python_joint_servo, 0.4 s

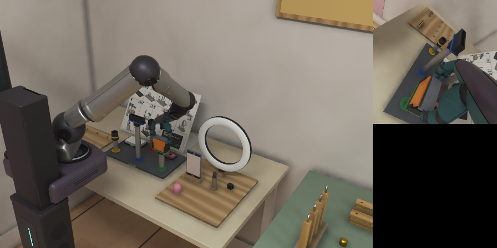R joints 56 51 45 95 1 59 -112, 469 -85 918, -1 0 -100, -2 100 1, 66, tips 15 5 124, 24 86 125, 7 86 125, -10 43 56, -22 42 51. Torso joints 703. Base. Camera -679 -1016 1781, 72 50 -47, 58 -81 2
arm.servo_j([0.980, 0.895, 0.779, 1.660, 0.019, 1.031, -1.948])
arm.gripper.move(0.066)
arm.move_thumb(0.015, 0.005, 0.124)
arm.move_index(0.024, 0.086, 0.125)
arm.move_middle(0.007, 0.086, 0.125)
arm.move_ring(-0.010, 0.043, 0.056)
arm.move_little(-0.022, 0.042, 0.051)
torso.move(0.703)
base.move(0.000, 0.000, 0.000)

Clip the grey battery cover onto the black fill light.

arm.servo_j([0.978, 0.899, 0.776, 1.660, 0.017, 1.028, -1.948])
arm.gripper.move(0.086)
arm.move_thumb(0.015, -0.004, 0.124)
arm.move_index(0.024, 0.097, 0.125)
arm.move_middle(0.007, 0.097, 0.125)
arm.move_ring(-0.010, 0.041, 0.062)
arm.move_little(-0.022, 0.041, 0.054)
